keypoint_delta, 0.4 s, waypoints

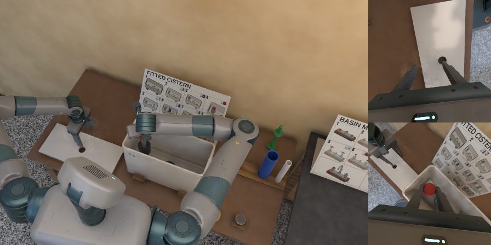R -114 1349 764, -11 92 38, 96 0 28, 41. L -405 1575 871, 0 100 0, -36 0 -93, 85. Base. Camera 1643, 3 85 52, 100 -4 0

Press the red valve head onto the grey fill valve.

R500540499511501503487501496 L500500500500500500500500500 B500500500
